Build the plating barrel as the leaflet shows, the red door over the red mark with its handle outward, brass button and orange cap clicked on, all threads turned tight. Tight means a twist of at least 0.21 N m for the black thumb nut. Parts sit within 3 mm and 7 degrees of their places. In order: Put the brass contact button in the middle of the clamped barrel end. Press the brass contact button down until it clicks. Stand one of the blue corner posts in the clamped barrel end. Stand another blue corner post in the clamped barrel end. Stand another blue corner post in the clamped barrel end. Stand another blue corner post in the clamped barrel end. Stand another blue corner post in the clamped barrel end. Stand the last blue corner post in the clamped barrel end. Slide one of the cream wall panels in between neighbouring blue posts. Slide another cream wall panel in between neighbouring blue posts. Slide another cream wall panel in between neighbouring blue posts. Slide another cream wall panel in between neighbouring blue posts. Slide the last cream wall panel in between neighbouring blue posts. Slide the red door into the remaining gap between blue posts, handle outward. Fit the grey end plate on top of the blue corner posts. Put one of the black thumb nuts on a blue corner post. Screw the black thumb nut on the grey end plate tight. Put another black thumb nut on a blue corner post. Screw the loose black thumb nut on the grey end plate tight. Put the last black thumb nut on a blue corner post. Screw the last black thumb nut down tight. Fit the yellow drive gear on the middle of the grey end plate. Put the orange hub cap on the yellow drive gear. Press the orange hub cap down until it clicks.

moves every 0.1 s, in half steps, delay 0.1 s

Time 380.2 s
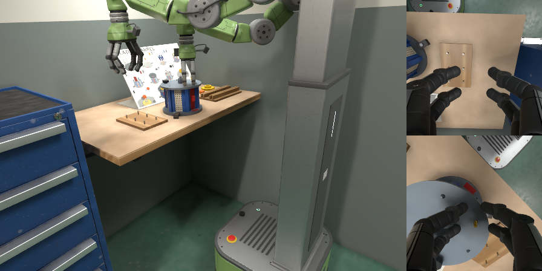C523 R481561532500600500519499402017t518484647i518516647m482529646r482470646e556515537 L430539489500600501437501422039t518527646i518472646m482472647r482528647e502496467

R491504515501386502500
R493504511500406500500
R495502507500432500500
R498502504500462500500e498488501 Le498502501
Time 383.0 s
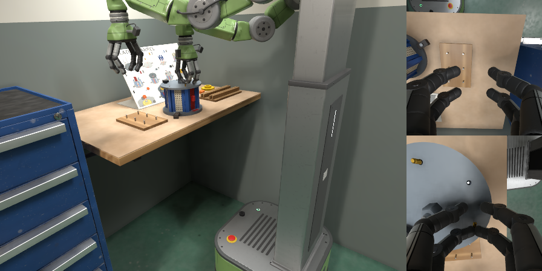C523 R480561534500600500565500424017t518484647i518516647m482507640r482494639e556513537 L430539489500600501437501422039t518527646i518472646m482472647r482528647e502497468

R506500488500578500500
R504500492500558500500
R502500496500532500500
hold
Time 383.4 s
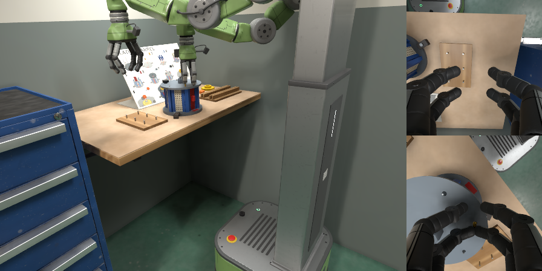C523 R481561532500600500514500401017t518484647i518516647m482507640r482494639e557514536 L430539489500600501437501422039t518527646i518472646m482472647r482528647e502497468

hold
hold
R503500497500518500500
R502500493500542500500
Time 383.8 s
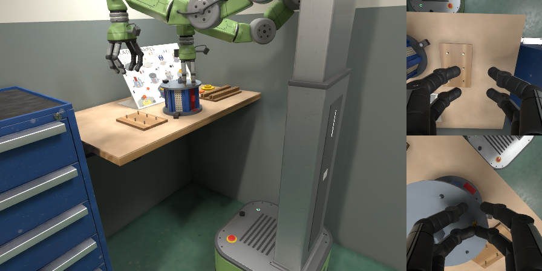C523 R481561532500600500509500400017t518484647i518516647m482507640r482494639e556515536 L430539489500600501437501422039t518527646i518472646m482472647r482528647e502497468

R500500490500568500500
R497500487500586500500
R494500487500594500500
R494500487498594501500
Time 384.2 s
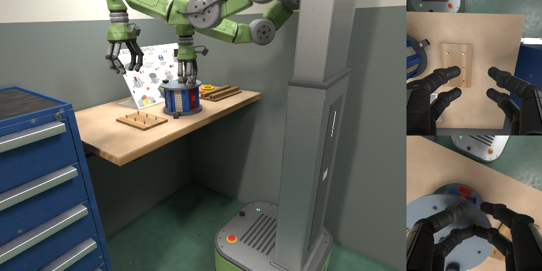C523 R481561530500600501466501406017t518484647i518516647m482506640r482494639e556515536 L430539489500600501437501422039t518527646i518472646m482472647r482528647e502497468

R494500489498578501500
R497500493498556501500
R499500496499530498500
R500500497
